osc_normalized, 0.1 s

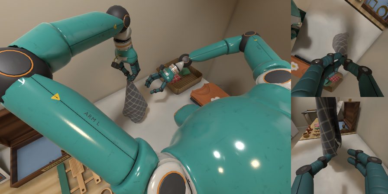R 440 -2 967, 11 89 -44, 99 -12 0, 39, tips 0 -29 146, 12 28 147, -12 28 147. L 419 105 1134, 0 0 -100, 86 51 0, 0, tips 0 7 145, 12 -3 146, -12 -2 147. Base. Camera 1 254 1545, 55 -27 -79, -53 -85 -8

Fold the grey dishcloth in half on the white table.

[0.000, 0.000, 0.000, 0.000, 0.000, 0.000, 0.37, 0.000, 0.000, 0.000, 0.000, 0.000, 0.000, 0.000, 0.000, 0.000, 0.000, 0.000, 0.000, 0.000, 0.000, 0.000, 1.00, 0.000, 0.000, 0.000, 0.000, 0.000, 0.000, 0.000, 0.000, 0.000, 0.000, 0.000, 0.000]
